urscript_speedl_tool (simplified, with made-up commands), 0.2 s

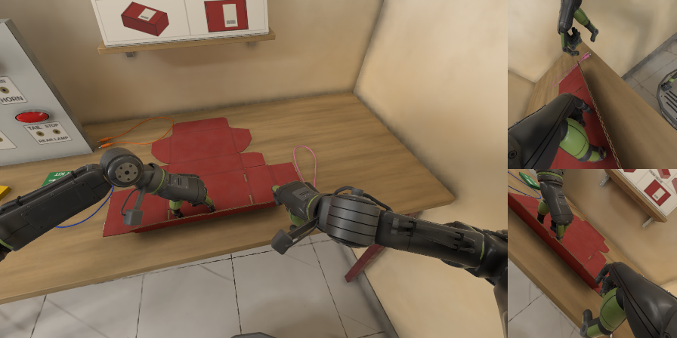R 72 478 290, -6 99 14, -42 -15 90, 34, tips 15 13 110, 15 80 111, 6 43 74, -10 40 66, -21 39 59. L -150 528 333, -1 100 7, -97 1 -23, 46, tips 13 -6 125, 15 -90 127, 6 -44 72, -10 -40 65, -22 -39 58. Base. Camera 546, 0 74 68, 100 0 0

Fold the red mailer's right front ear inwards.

right: speedl(in_tool([-0.015, -0.023, 0.109, 0.05, 0.00, 0.01]), a=5)
right: rq_move(164)
right: set_thumb([0.000, 0.000, 0.000])
right: set_index([0.000, 0.000, 0.000])
right: set_middle([0.000, 0.000, 0.000])
right: set_ring([0.000, 0.000, 0.000])
right: set_little([0.000, 0.000, 0.000])
left: speedl(in_tool([0.038, 0.003, 0.051, -0.02, -0.13, 0.01]), a=5)
left: rq_move(105)
left: set_thumb([0.002, 0.042, -0.003])
left: set_index([-0.002, -0.027, -0.004])
left: set_middle([0.000, 0.002, 0.009])
left: set_ring([0.000, 0.000, 0.007])
left: set_little([0.005, 0.000, 0.009])
set_base([0.000, 0.000, 0.00])
